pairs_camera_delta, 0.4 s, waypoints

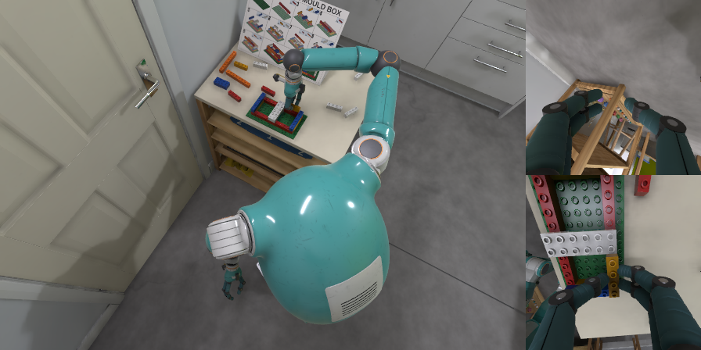R 118 -280 1222, 7 41 91, 50 -80 33, 9, tips 0 -14 144, 12 13 146, -12 13 146. L -136 576 1486, 4 95 31, 78 -22 59, 30, tips 0 24 146, 12 -23 147, -12 -23 147. Base. Camera 1828, 2 -40 -91

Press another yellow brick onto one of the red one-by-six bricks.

R: position x=+0 y=+4 z=+8 rotation rx=+2.6 ry=-3.6 rz=+1.6 grip=-9 thumb thumb_x=+0 thumb_y=+24 thumb_z=-12 index index_x=+0 index_y=-21 index_z=-10 middle middle_x=+0 middle_y=-21 middle_z=-10 | L: position x=+0 y=+0 z=+0 rotation rx=-0.5 ry=+0.2 rz=-0.4 grip=-1 thumb thumb_x=+0 thumb_y=+0 thumb_z=-1 index index_x=+0 index_y=+0 index_z=+0 middle middle_x=+0 middle_y=+0 middle_z=+0 | base forward=+0 left=+0 turn_left=+0.0
